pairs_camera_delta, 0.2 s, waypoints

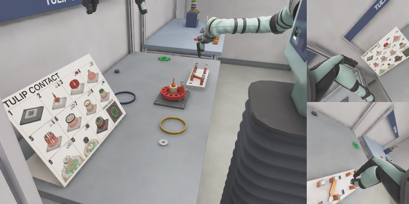R 260 -260 1242, 0 86 51, -27 -49 83, 0, tips 12 30 105, 13 46 106, 6 37 62. L -69 -177 417, -1 86 51, 99 9 -14, 81, tips 13 10 103, 18 -89 104, 3 -89 105. Base. Camera 563, 1 -86 -51

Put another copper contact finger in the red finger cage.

R: position x=-1 y=-1 z=+57 rotation rx=+0.1 ry=+15.0 rz=+9.4 grip=+8 thumb thumb_x=+0 thumb_y=-4 thumb_z=+0 index index_x=-1 index_y=+7 index_z=+0 middle middle_x=+0 middle_y=+0 middle_z=+0 | L: position x=+0 y=-1 z=+1 | base forward=+0 left=+0 turn_left=+0.0
